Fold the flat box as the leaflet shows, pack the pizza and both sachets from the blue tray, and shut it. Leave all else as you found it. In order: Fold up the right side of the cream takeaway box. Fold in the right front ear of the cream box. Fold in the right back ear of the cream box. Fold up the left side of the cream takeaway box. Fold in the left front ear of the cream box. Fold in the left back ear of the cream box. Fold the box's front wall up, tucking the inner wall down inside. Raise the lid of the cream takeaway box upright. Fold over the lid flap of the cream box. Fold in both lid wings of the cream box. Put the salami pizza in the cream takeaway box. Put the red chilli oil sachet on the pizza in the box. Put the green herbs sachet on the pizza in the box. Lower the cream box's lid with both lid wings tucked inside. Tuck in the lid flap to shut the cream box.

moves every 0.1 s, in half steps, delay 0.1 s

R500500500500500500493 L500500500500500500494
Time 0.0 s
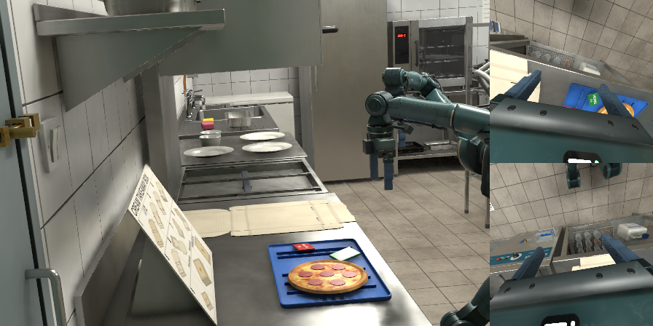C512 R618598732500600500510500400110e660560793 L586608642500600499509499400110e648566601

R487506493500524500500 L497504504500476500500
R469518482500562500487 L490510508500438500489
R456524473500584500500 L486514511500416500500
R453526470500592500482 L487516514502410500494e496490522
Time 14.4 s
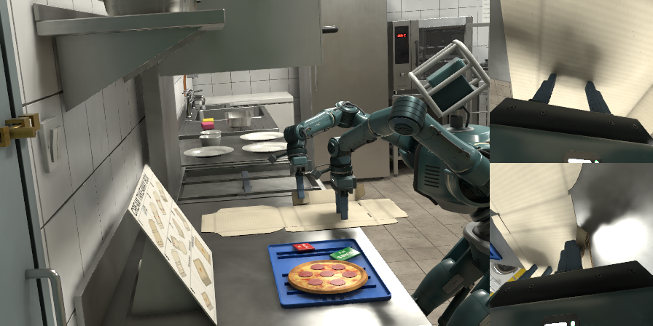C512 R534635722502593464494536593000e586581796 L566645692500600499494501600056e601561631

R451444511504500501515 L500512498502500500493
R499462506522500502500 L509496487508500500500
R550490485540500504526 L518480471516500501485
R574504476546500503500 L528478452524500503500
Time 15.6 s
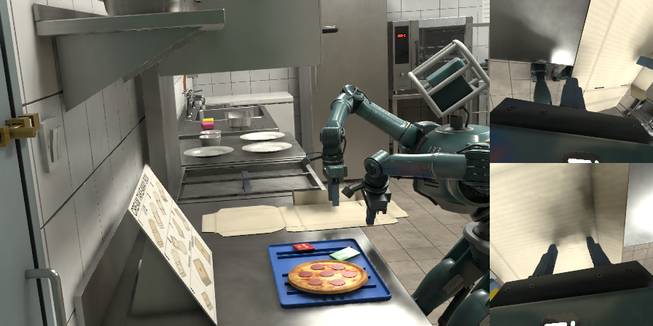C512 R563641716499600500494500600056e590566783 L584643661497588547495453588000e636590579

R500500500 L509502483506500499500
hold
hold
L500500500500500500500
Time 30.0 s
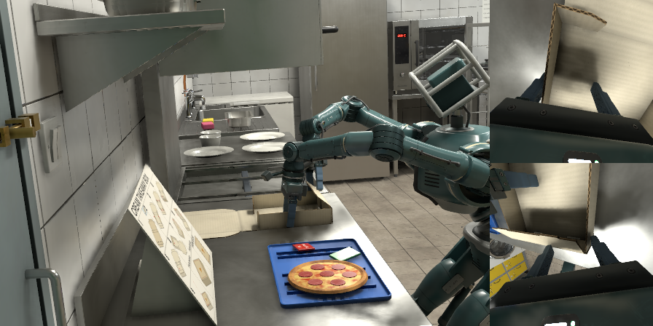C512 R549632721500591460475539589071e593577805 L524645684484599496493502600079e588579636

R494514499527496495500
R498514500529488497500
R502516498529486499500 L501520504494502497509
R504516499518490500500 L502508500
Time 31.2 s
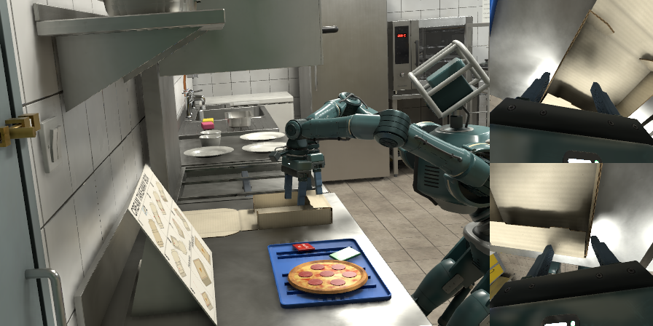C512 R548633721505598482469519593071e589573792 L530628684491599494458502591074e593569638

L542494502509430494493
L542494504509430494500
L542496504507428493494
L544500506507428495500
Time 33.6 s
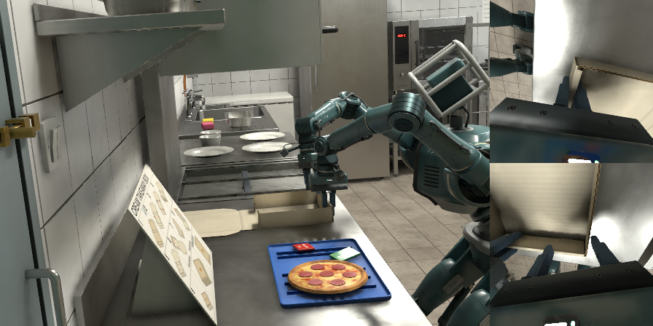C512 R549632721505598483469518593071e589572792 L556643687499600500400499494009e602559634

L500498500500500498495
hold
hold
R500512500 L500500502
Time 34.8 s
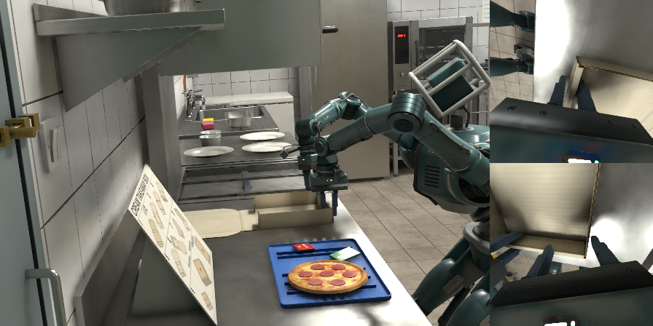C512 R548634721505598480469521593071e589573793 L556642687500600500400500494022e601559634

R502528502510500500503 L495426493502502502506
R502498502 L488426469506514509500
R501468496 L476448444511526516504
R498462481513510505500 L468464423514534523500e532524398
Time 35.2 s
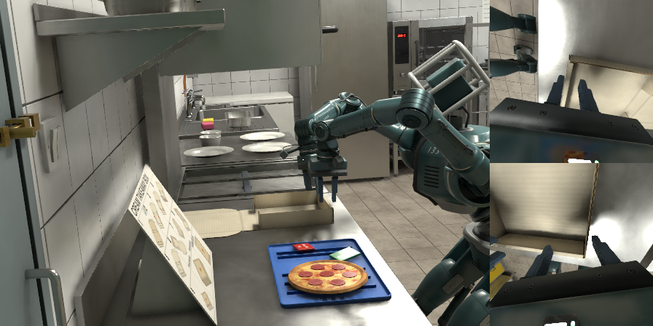C512 R548631721506598483469519593074e589571791 L553628681494600505400493504032e608556625

R496482469517522505504 L467474418517538528506e534540388
R491498462518526503500 L461484419519540530500e537550395
R491502462518526503500 L456490430519542530506e531554412
R496518469516522503500 L449502459518544532500
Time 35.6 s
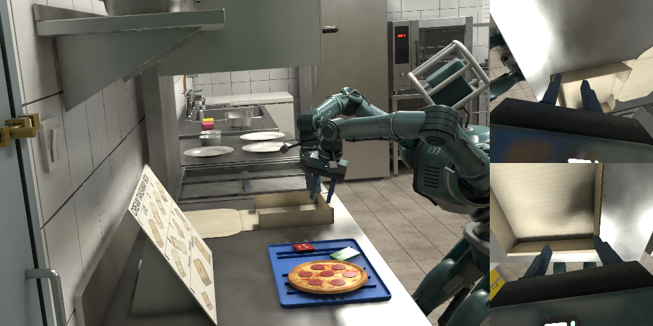C512 R547629713501600495486505599078e588566778 L544623664476594524410470531044e615567602

R498538477512516502500 L440510486518544532507
R506560489 L436516496518546532500
R519570498500502500500 L435516498520546534506
R544548502 L435516498522546535500
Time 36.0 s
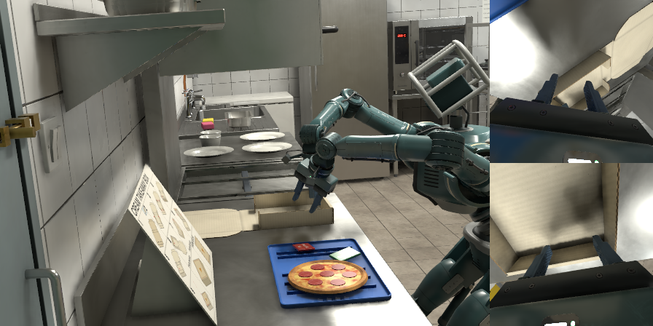C512 R548638710500600500494500600078e587568772 L532626662468584545432447551055e614577596

R564516504e519476518 L435514498520546534507
R575500504e525468517 L436514496520546534500
R579498503500500500500 L435516498520546534506
R573498504 L437516498518544532500
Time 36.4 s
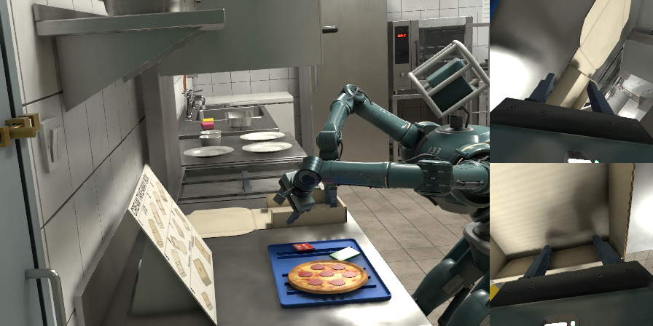C512 R562643711500600500494500600078e589565776 L518629661469566569468425557068e607593595

R566500505 L443514499517540530500
R565500502 L462510499512528523500
R567500503
R551498502
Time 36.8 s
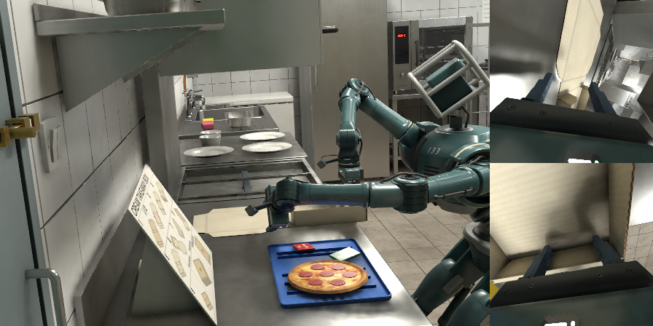C512 R579643711500600500494500600078e595559779 L508632662478552583497415553070e595606606

R524500501
R508500500
hold
hold
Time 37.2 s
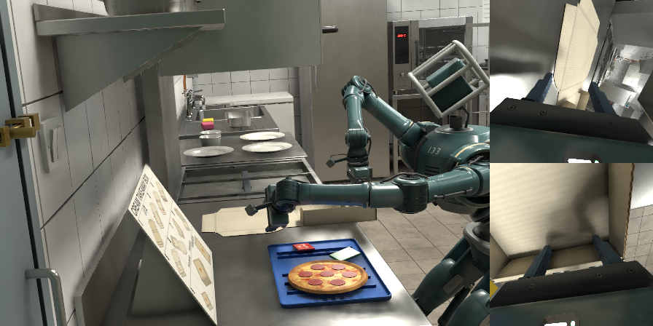C512 R583642712500600500494500600078e596558779 L508631662477552582497415553070e595606605

hold
R498508500 L493516515
R498514498 L488528528500502500500
R496516497 L491522523
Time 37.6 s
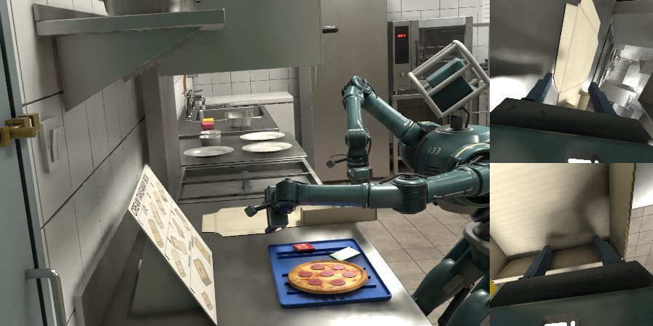C512 R583643711500600500494500600078e595558779 L507634664478552582497415553070e595606606

R496514497500502500500 L498506512
L497502534
R494502499 L495502558
R478474500499500506500 L498500544
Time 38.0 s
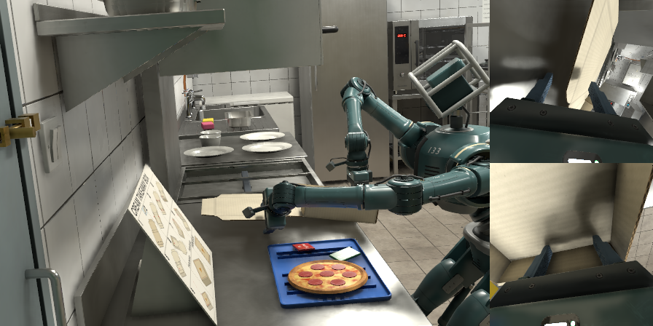C512 R582645711500600500495500600078e594559778 L506636671478552583498415553070e593607609

R454450497499500514500
R432454495499500528500 L500498500
R413474495499500538500e521474488
R407484496498500544500 L500500500
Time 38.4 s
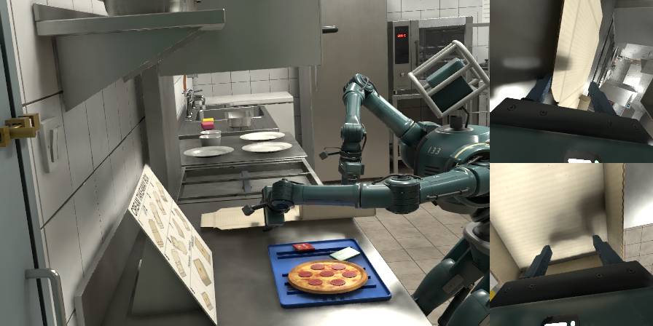C512 R570637710484599499495500600078e597556778 L506635674478552582497415553070e591607611

R409488495498500544500
R420502495498500540500
R432516495497498534500 L500500500500500502500
R460526498498498520500 L502498498500500510500
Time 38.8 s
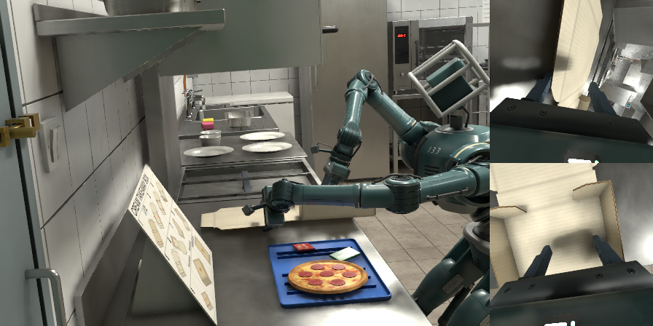C512 R550637709452588498495500600078e600552772 L506635674478552582498415553070e592607610

R490532500 L504496499500500518497
R500534500 L506496499502500521500
R502530500 L506496499502500523497
R502520500e488512498 L506494499502500523500
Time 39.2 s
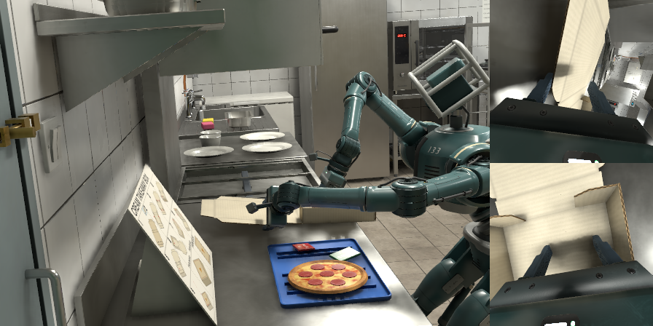C512 R548643709449586497494500600078e598554769 L507635674470547583511415552066e596609605

R502512500 L508492500501504525488
L513484505502516531500
L522468512501530539486
L525464517498538540500
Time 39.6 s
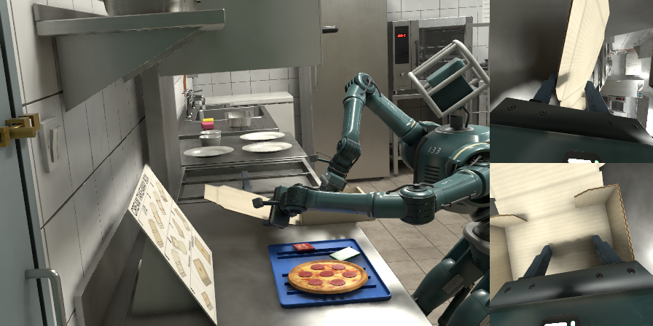C512 R548643709449586498495500600078e597554770 L509632674468540586531419550050e598612601

L527464519498540540487
L529466518499542538500
L531468516497544538490
L534470515493544537500e486486520
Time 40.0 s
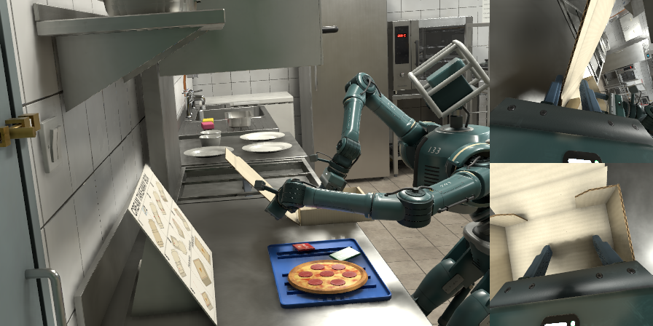C512 R548643710449586498495500600078e597554770 L515625676483534593567435536029e597614603

L536472513491542537495
L539474512486540538500
L541478508484536540496
L544480506485530544500
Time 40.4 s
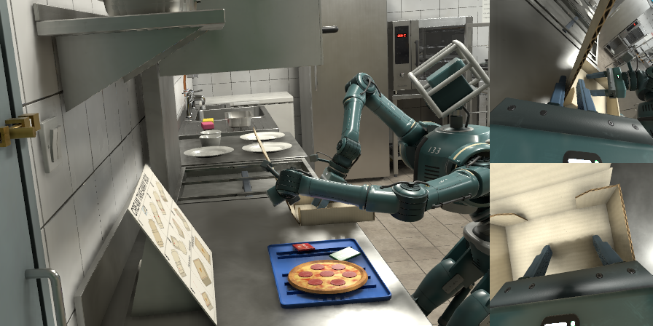C512 R548643709449586498495500600078e597554770 L524619678501540592591461516017e594611606

L544486504489520545500
L548492505493510548500
L546496503496504544500
L531498500498502530500
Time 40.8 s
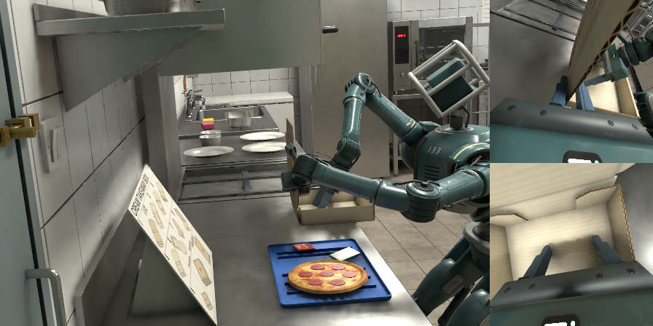C512 R548643709449586497495500600078e597554770 L534616679497547588600497505017e600609599

L512500500499500514500
hold
hold
hold
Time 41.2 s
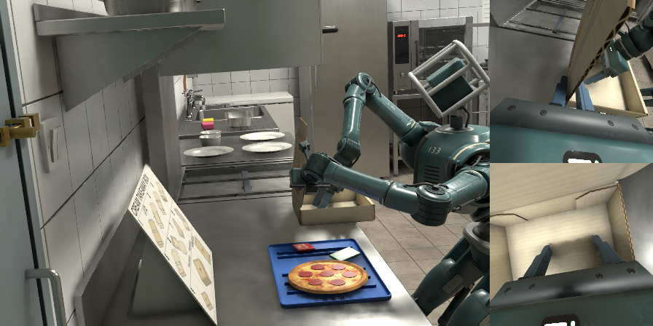C512 R548643709449586497495500600078e597554770 L537616679491547588600508506017e605610594

hold
L482494507512504490500
L467482514524506482500
L471452513529504485500
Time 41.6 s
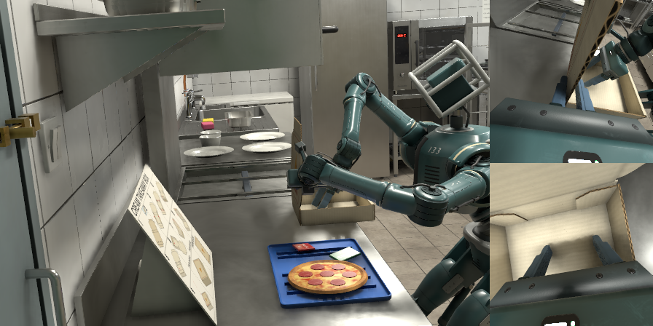C512 R548643709449586497495500600078e597554770 L533614681497539592600500503017e601612598

L484420507530500494500e487492514
L489402502529498497500
L489402502527500497497
L491404506527500497497
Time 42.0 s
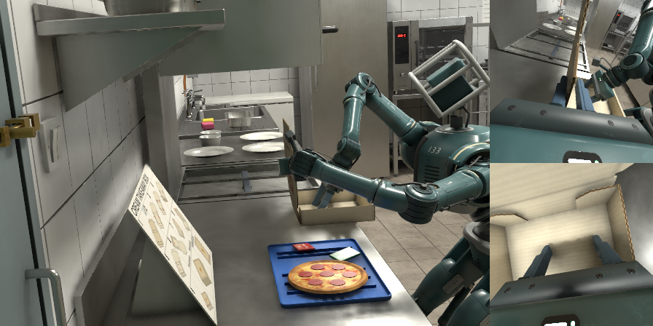C512 R548643709449586497494500600078e597554770 L531597682498521598600496503017e599610601

L492406511525498499495
L490410518522498500500
L489422524520498502488
L493456517513500509500
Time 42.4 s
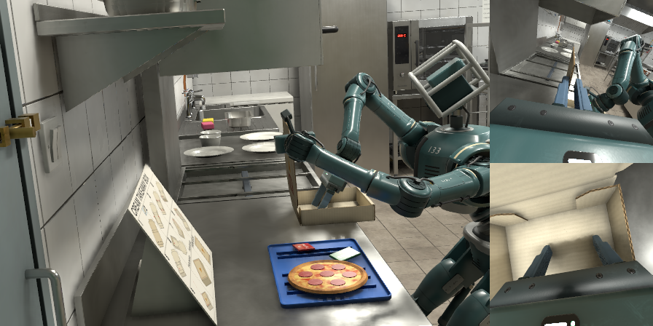C512 R548643709449586497494500600078e597554770 L529575686497501600600495503003e594606607

L497488506502500519500
L500494500501500545500
L500498500500500571500e500514502
L496504499498498581500
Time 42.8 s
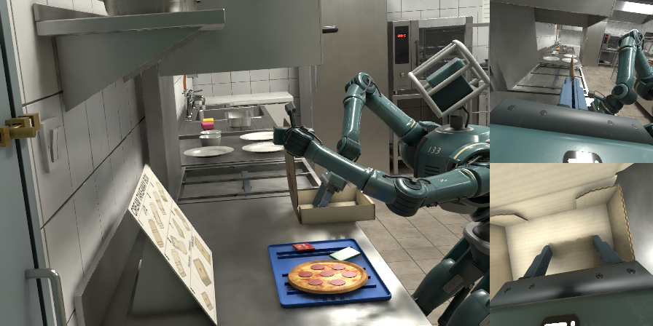C512 R548642709449586497494501600078e597554770 L528575686498501600596527502002e593608608

L496506499498498583500
L494510501498500585500
L492514500497500587500
L490516500498500585500
